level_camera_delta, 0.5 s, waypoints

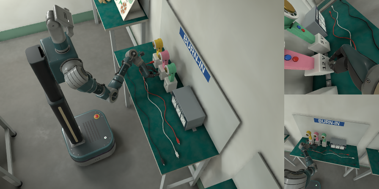R 100 1542 1155, 87 46 16, -1 35 -94, 0, tips 6 37 123, 16 56 126, 7 45 63, -10 43 56, -22 42 51. Base. Camera 2396, 0 84 54, 100 0 0

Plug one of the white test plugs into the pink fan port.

R505498503501500499501t512527489i506470485m500500500r500500500l501500500 B500500500
